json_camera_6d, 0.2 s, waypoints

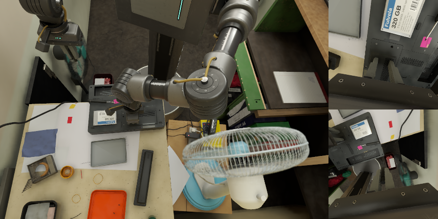R -330 -197 634, -10 37 92, -99 -1 -11, 10. L -138 34 792, -11 37 92, -11 -93 36, 30. Base. Camera 1529, 10 -37 -92
{"right": {"position": [-0.330, -0.197, 0.634], "rotation": [0.027, 0.928, -0.372, -0.994, -0.014, -0.107], "gripper": 0.010}, "left": {"position": [-0.138, 0.034, 0.792], "rotation": [-0.988, 0.061, -0.141, -0.109, -0.926, 0.363], "gripper": 0.030}, "base": [0.000, 0.000, 0.000]}

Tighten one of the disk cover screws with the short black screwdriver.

{"right": {"position": [-0.330, -0.197, 0.634], "rotation": [0.027, 0.928, -0.372, -0.994, -0.014, -0.107], "gripper": 0.000}, "left": {"position": [-0.137, 0.032, 0.795], "rotation": [-0.989, 0.062, -0.138, -0.108, -0.926, 0.361], "gripper": 0.030}, "base": [0.000, 0.000, 0.000]}
